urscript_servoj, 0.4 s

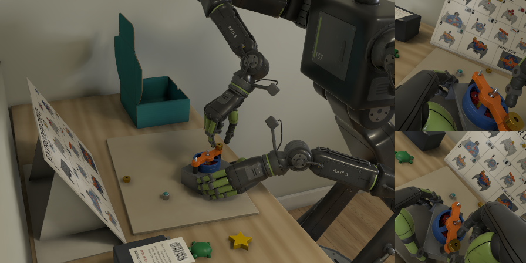R joints 105 15 -124 123 45 -66 112, 396 -2 918, 0 0 -100, 97 24 0, 15, tips 15 26 125, 15 69 125, 6 43 74, -10 40 66, -21 39 60. L joints -13 12 -23 120 -4 -38 79, 423 49 848, 41 -74 -54, -88 -48 -1, 96, tips 16 17 121, 22 -111 121, 5 -110 125, -12 -103 123, -28 -104 103. Torso joints 444. Base. Camera 826 994 1529, -30 -83 -48, -95 32 5
servoj([1.8312, 0.2546, -2.1564, 2.1529, 0.7802, -1.1478, 1.9579]) # right
rq_move(214) # right
set_thumb([0.015, 0.026, 0.125]) # right
set_index([0.015, 0.069, 0.125]) # right
set_middle([0.006, 0.043, 0.074]) # right
set_ring([-0.010, 0.040, 0.066]) # right
set_little([-0.021, 0.039, 0.060]) # right
servoj([-0.2320, 0.2032, -0.3963, 2.0902, -0.0721, -0.6713, 1.3809]) # left
rq_move(0) # left
set_thumb([0.016, 0.017, 0.121]) # left
set_index([0.022, -0.111, 0.121]) # left
set_middle([0.005, -0.110, 0.125]) # left
set_ring([-0.012, -0.103, 0.123]) # left
set_little([-0.028, -0.104, 0.103]) # left
set_torso([0.444])
set_base([0.000, 0.000, 0.0000])

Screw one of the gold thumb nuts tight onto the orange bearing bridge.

servoj([2.0106, 0.3227, -2.4171, 2.0485, 0.7361, -0.3117, 1.2896]) # right
rq_move(215) # right
set_index([0.015, 0.068, 0.125]) # right
set_middle([0.006, 0.044, 0.074]) # right
servoj([-0.2305, 0.2043, -0.3944, 2.0907, -0.0662, -0.6763, 1.3838]) # left
set_thumb([0.015, 0.004, 0.124]) # left
set_index([0.019, -0.097, 0.125]) # left
set_middle([0.004, -0.099, 0.126]) # left
set_ring([-0.011, -0.102, 0.123]) # left
set_base([0.000, 0.000, -0.0001])
